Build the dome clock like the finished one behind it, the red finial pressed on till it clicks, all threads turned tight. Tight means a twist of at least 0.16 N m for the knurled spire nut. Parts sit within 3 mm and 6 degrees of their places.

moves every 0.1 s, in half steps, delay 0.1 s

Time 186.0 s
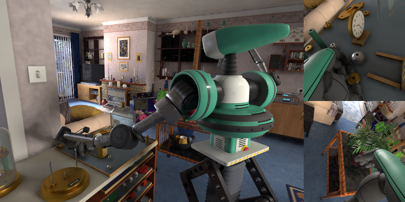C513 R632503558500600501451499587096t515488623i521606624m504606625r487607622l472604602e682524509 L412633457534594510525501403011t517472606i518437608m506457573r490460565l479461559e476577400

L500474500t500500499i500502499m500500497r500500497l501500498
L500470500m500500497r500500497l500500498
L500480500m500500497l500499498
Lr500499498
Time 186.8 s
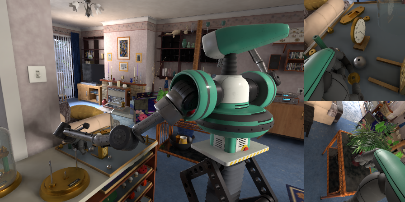C513 R632503558500600501451499587096t515488623i521606624m504606625r487607622l472604602e682524509 L413627458534594510526501403011t518472606i518437608m506456567r490459560l479460554e477577399

L527442470500488500500
L541434456501484498500t500499500i501503499m500499499r500499499
L548432444503482499500t500498499i501504498m500499498l500499499
L547436435502482501500t500497499i501505498m500499498r500499498l500499498
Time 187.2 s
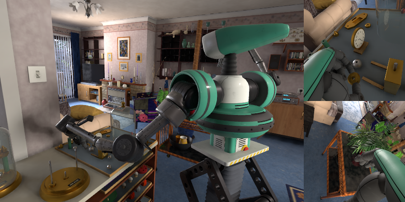C513 R632503558500600501451499587096t515488623i521606624m504606625r487607622l472604602e682524509 L420614450532594514536501407011t518472606i518437608m506456567r490459560l479460554e483581386

L538440425501480498500m500500498r500499498
L526444418501480498500t500497499i501506498m500500498r500499498l500500498
L506450414501480498500t500497498i501506497m500500498r500499498
L487456411501480498500l500499499
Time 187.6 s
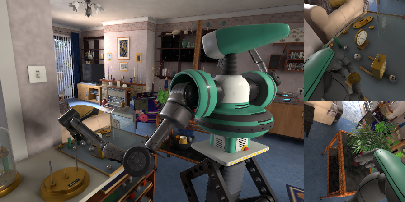C513 R632503558500600501451499587096t515488623i521606624m504606625r487607622l472604602e682524509 L427601434529594519549503413010t518471607i518437608m506455564r490457557l478459552e494585372

L474466417501482498500
L470478428499484497500
L474492447499488497500
L483500467500492500500
